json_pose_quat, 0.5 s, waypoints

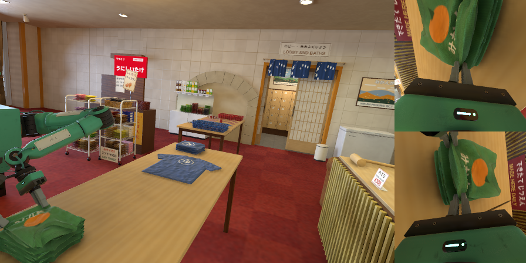R 505 -94 92, 53 46 -71, 78 6 62, 7. L 496 40 90, 63 5 -78, -78 -6 -63, 7. Base. Camera 1313 -428 593, -39 90 -20, 91 41 10
{"right": {"position": [0.505, -0.094, 0.092], "rotation": [0.069, 0.574, 0.726, 0.371], "gripper": 0.007}, "left": {"position": [0.496, 0.040, 0.090], "rotation": [0.246, -0.694, 0.639, -0.225], "gripper": 0.007}, "base": [0.000, 0.000, 0.000]}

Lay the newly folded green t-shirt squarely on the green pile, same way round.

{"right": {"position": [0.491, -0.094, 0.084], "rotation": [0.117, 0.543, 0.719, 0.417], "gripper": 0.008}, "left": {"position": [0.482, 0.039, 0.083], "rotation": [0.297, -0.676, 0.618, -0.270], "gripper": 0.008}}
